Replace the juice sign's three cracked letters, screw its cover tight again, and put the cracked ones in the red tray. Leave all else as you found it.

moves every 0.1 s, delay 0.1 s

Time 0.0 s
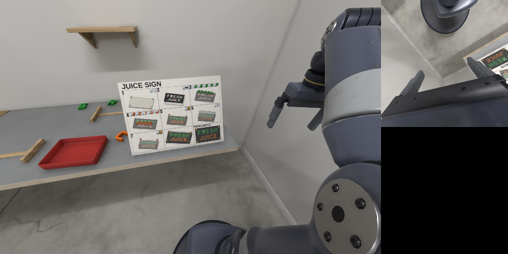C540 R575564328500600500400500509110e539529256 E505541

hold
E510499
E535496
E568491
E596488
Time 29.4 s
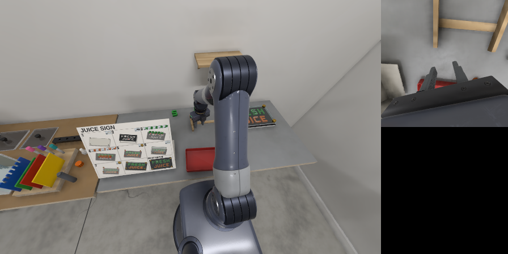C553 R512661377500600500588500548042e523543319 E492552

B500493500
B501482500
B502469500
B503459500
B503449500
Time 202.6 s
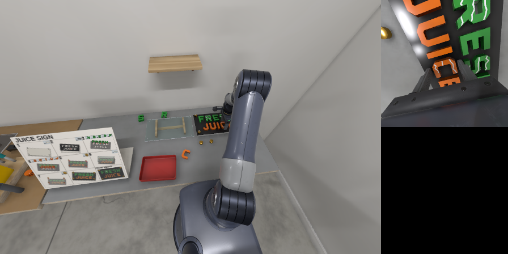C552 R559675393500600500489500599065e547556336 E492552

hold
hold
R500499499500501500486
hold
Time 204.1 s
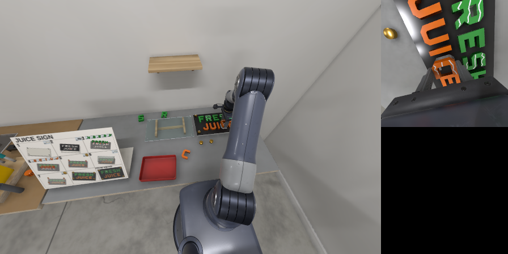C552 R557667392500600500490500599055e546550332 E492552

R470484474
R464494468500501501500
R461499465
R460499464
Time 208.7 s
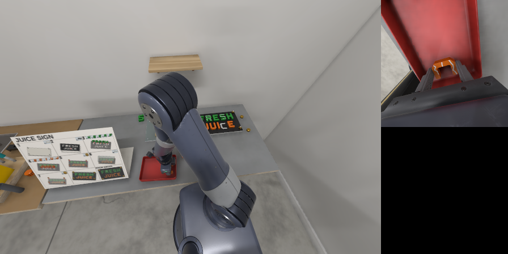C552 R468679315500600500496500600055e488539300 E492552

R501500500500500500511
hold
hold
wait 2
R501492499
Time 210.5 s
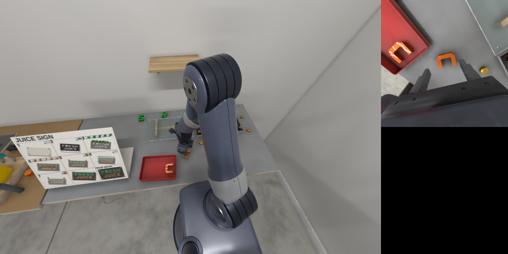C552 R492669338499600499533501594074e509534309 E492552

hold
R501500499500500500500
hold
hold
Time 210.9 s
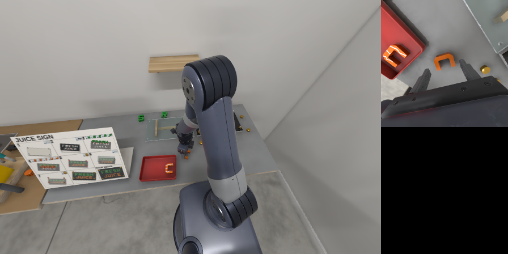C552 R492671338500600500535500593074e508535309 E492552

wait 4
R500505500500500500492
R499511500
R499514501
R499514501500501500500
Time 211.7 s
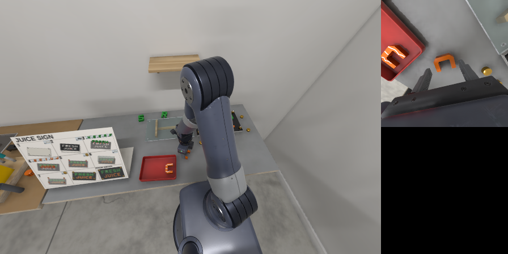C552 R492674339500600500535500593066e506537313 E492552

R500513500
R501511499
hold
R501501500
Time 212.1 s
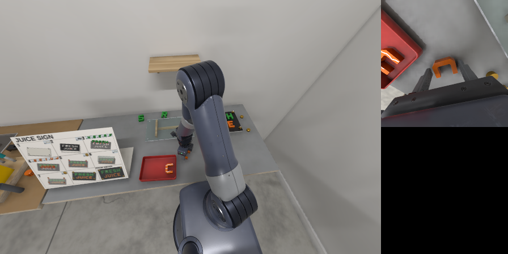C552 R491680339500600500536500593066e504541316 E492552

hold
R500500499501500501485
hold
R501499500500500500500
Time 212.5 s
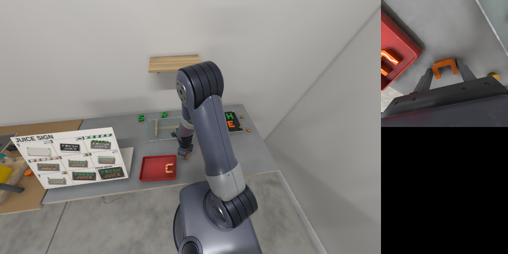C552 R491680339499600501536500593056e504541316 E492552

hold
hold
R501500499500500500493
R501500499500500500504
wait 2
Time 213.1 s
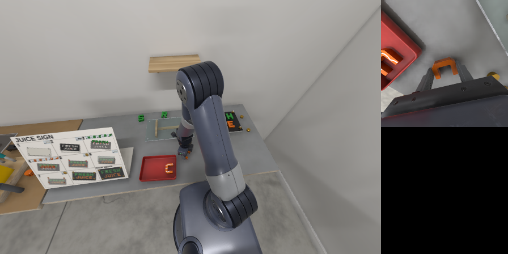C552 R491680339500600500536500593055e504541316 E492552

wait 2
R500493500
R500484500
R501475500500499500500
R504468502500497500500
R515469511500495500500
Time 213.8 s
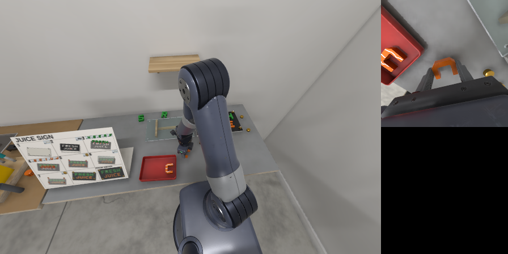C552 R491672339500600500535500594055e509534309 E492552

R527475520500494500500
R535486528500493500500
R540495532500493500500
R541500533500493499500
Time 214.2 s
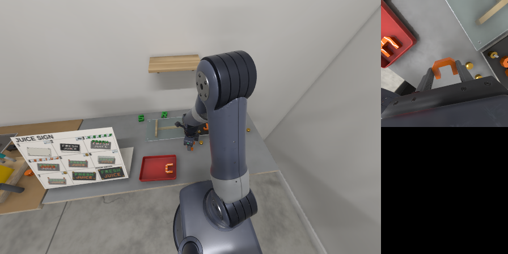C552 R503663349499600500526500597055e519532309 E492552

R542500533500493499500
R541500532500493499500
R541500532501493499500
R540500532501493499500
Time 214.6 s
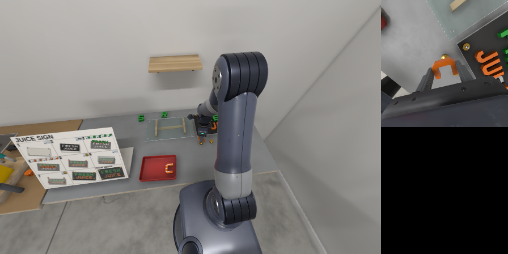C552 R522663363499600499515501599055e528535316 E492552

R540500533500493500500
R541500533500493500500
R541500532501493499500
R540500532501493499500
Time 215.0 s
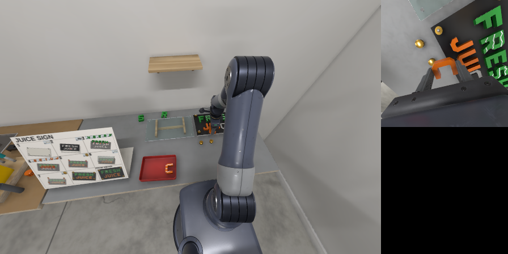C552 R539663377499600500505500600055e537541323 E492552

R539501532500493500500
R537505529500493500500
R531509524500493500500
R519515514501495499500
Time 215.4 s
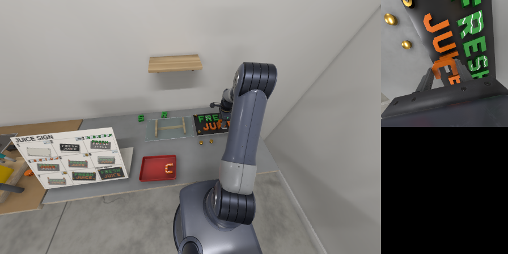C552 R556665391499600500494500600055e546550331 E492552

R506518504501497499500
R500515500
R499511499
R500505499
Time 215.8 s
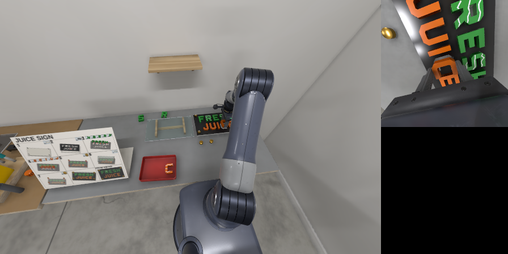C552 R559672394500600500489500599055e547554335 E492552

hold
R500499499
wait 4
R499499498
hold
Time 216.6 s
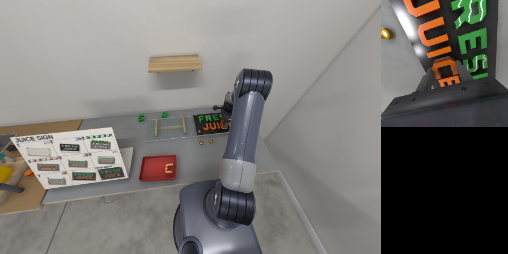C552 R559672393500600500490500599055e547554335 E492552

hold
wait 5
R501500499
R501501499500499500500
R501502499
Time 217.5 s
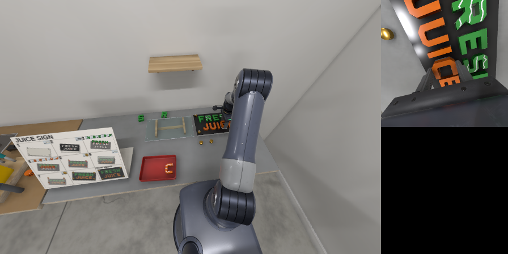C552 R559673393500600500489500599055e547554335 E492552

R500503499
R500504499
R500504499
R500504499
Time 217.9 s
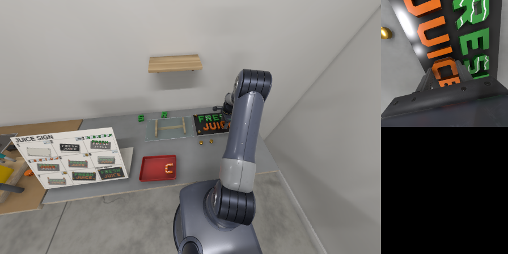C552 R559674393500600500489500599055e547555336 E492552

R500504499
R500503499
R500499499
hold
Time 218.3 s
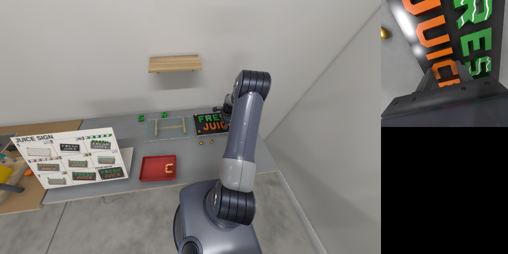C552 R559676393500600500489500599055e547556336 E492552

hold
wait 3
R500499499500500500514
R501499499500500500511
hold
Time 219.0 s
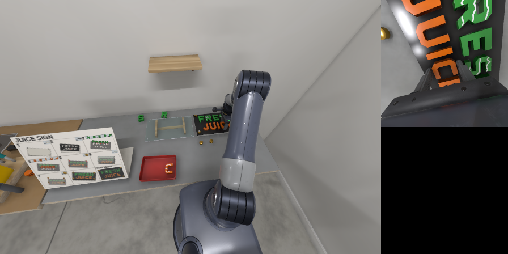C552 R559675393500600500489500599066e547556336 E492552

hold
hold
R500495499
R499488500
R497480501
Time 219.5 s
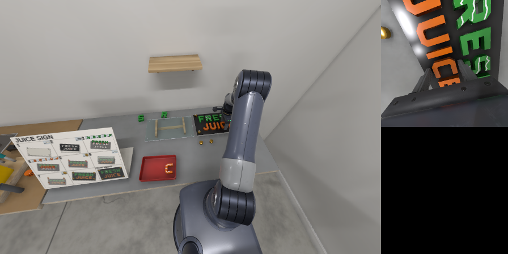C552 R559673393500600500489500599066e547555335 E492552

R493476503
R481481510
R467490518
R459496522
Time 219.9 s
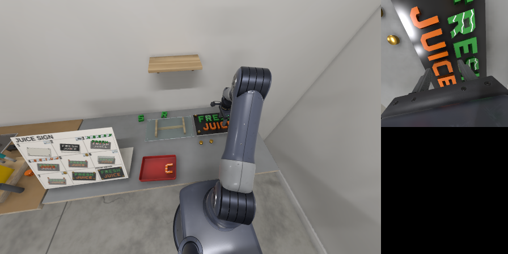C552 R551666398500600500489500599066e542552334 E492552

R458499522
R462500520
R468502517
R479504511
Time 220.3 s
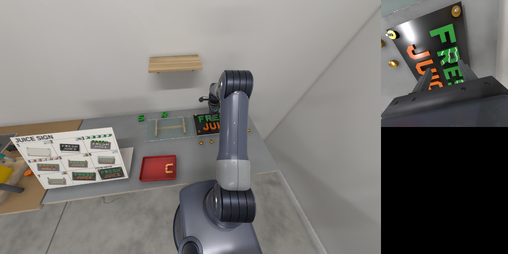C552 R534666407500600500489500599066e533558339 E492552

R488507506
R495505502
hold
R500499499
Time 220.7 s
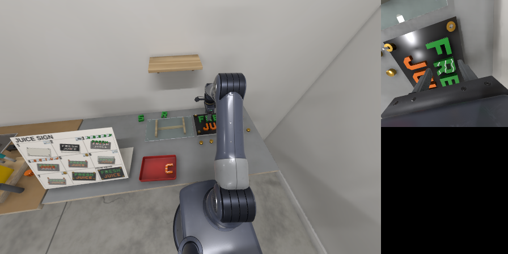C552 R531668409500600500489500599066e532560341 E492552

hold
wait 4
R500504499
R500509498501501500500
R500512498
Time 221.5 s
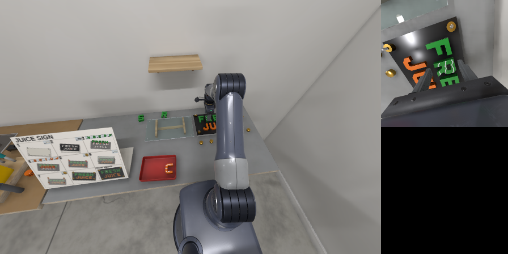C552 R531670409500600500489500599066e532561341 E492552

R500511499
R500510499
R500509499
hold
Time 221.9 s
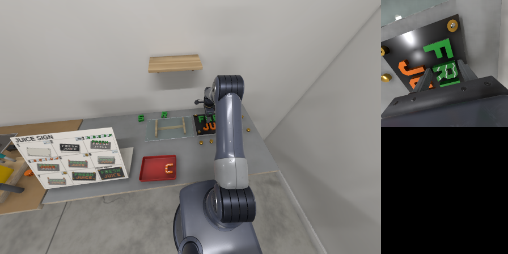C552 R530675409500600500489500599066e532563343 E492552

R501501499
R501499499500500501485
hold
R500499499500500500500
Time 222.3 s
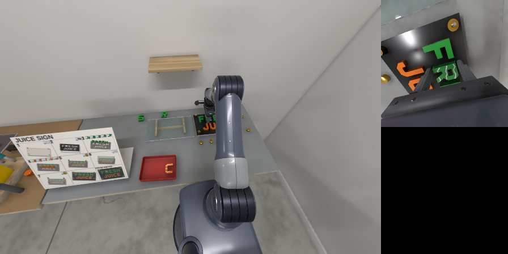C552 R531675409499600500490500599056e532564343 E492552

hold
hold
R501499499500500500494
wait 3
R500495500
R500490500
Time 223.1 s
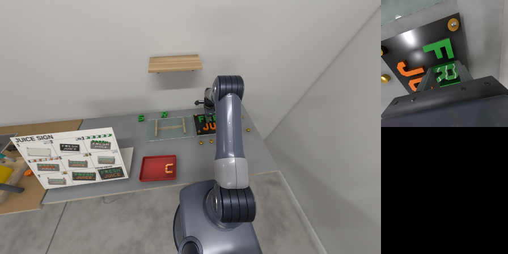C552 R531675409500600500489500599055e532563343 E492552

R500483499
R499478497
R491476488
R482477478500501500500
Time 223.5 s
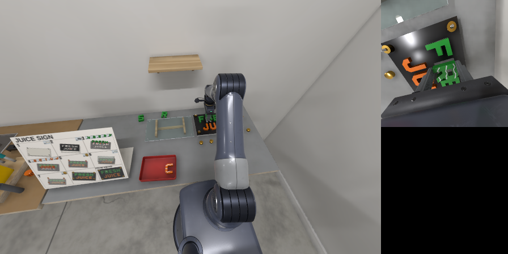C552 R530668408500600500489499599055e531557339 E492552

R474485468
R468494461
R466499458499501500500
R466499458
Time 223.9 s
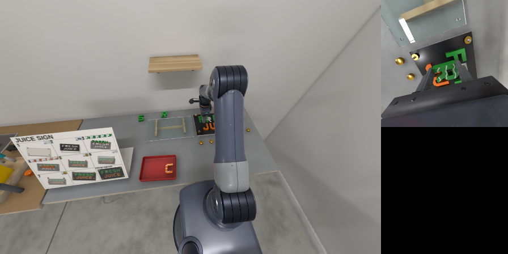C552 R517663394500600501491499600055e524547330 E492552

R466499458
R466499458
R466499458500501501500
R466499458
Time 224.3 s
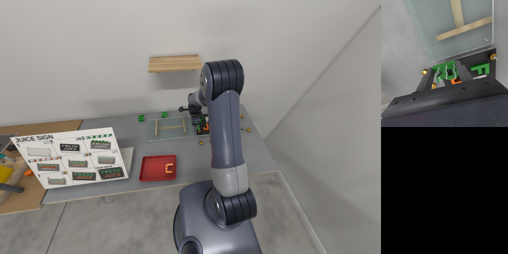C552 R502663376500600500492500600055e516540320 E492552

R466499458
R466499458500501500500
R467499459
R467499459
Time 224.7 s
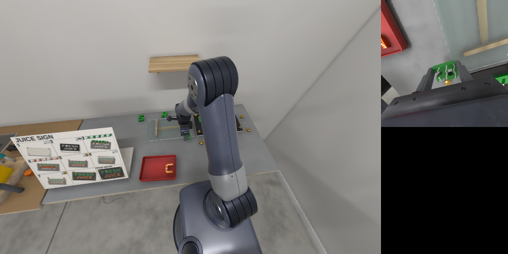C552 R487663358500600501493499600055e508536311 E492552

R466499459499501501500
R466500459
R466499458
R467499459
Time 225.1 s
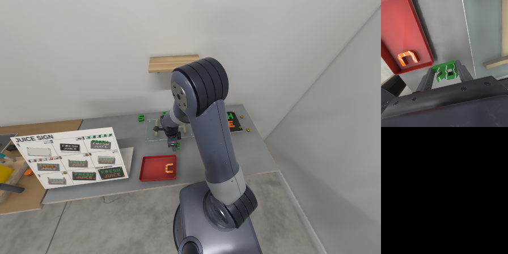C552 R471663340500600500494500600055e500534302 E492552

R466499459500501501500
R467500460
R470501464
R475503470499501500500
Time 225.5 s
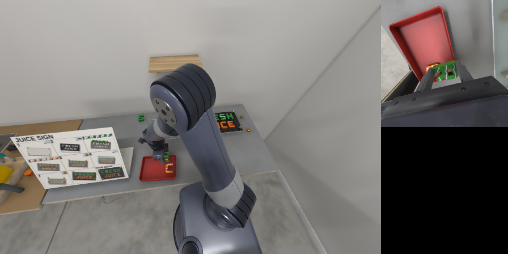C552 R456663322500600501495499600055e493534293 E492552

R484507480
R492509489
R498506497
hold
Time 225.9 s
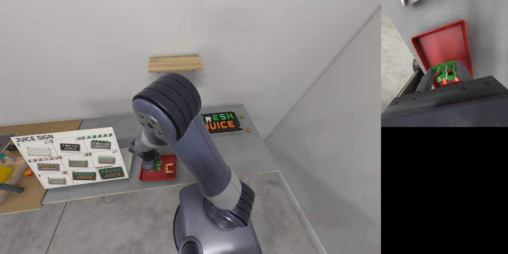C552 R450666315500600500496500600055e488536292 E492552

hold
hold
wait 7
R502505500
R502512500
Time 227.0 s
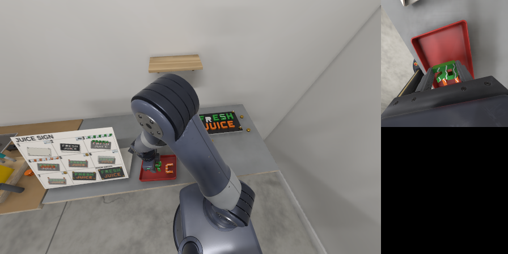C552 R450666315500600500496500600055e488536293 E492552

R501518499
R501521499
R501518499
R501513500
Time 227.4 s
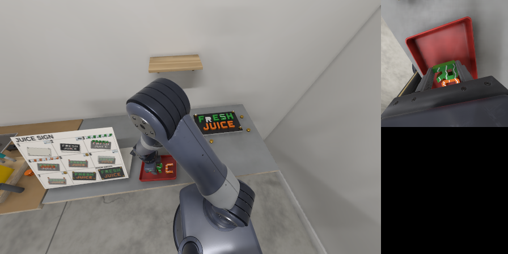C552 R450675315500600500496500600055e482541296 E492552

R501509500
R501506500
R501503500
R501501500500500500514
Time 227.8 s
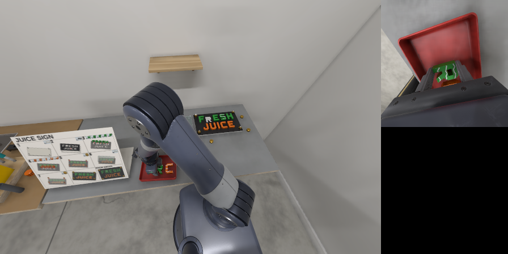C552 R450679315500600500496500600055e480543297 E492552

R501500500500500500511
hold
hold
R501500499
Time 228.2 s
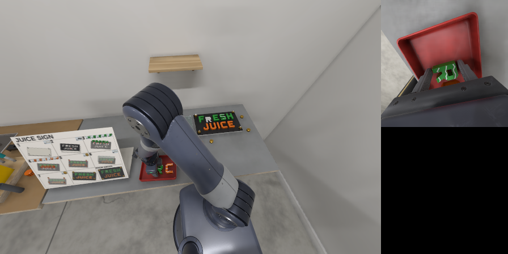C552 R450679315500600500496500600066e480543297 E492552

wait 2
R501499500
hold
R501498500
R501492500
R501484500
R501474501
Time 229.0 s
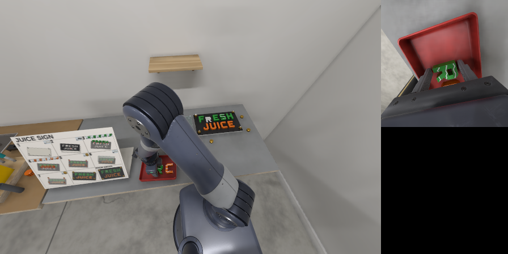C552 R450677315500600500496500600066e482541296 E492552

R503468505500500500508
R509472520
R514480535500501500500
R517490545
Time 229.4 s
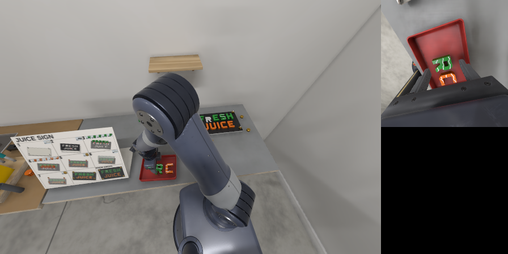C552 R453665321500600500496500600074e492535296 E492552

R518498547500501500500
R518501548
R518501547501501500500
R519502548
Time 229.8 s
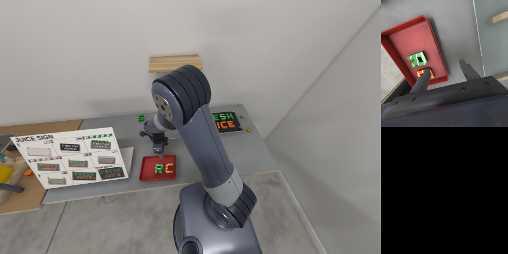C552 R460663341499600500498500600074e496538306 E492552

R519501549501501500500
R519501548500501500500
R519501547500501500500
R519501547501501499500
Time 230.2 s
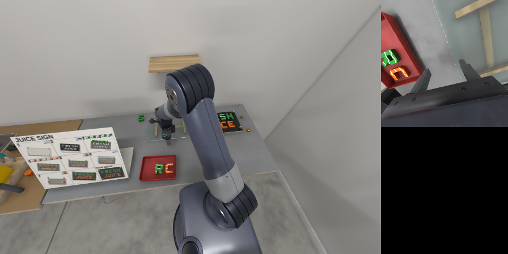C552 R468664363499600499499500600074e500543317 E492552

R518501547501501499500
R518501547
R519501547500501500500
R519501547
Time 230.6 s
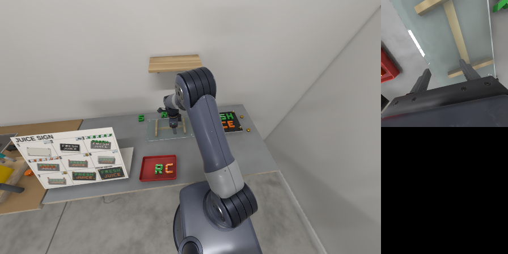C552 R476665384500600500500500600074e504551328 E492552

R518501547501501500500
R518501547
R518501546501501500500
R516500540
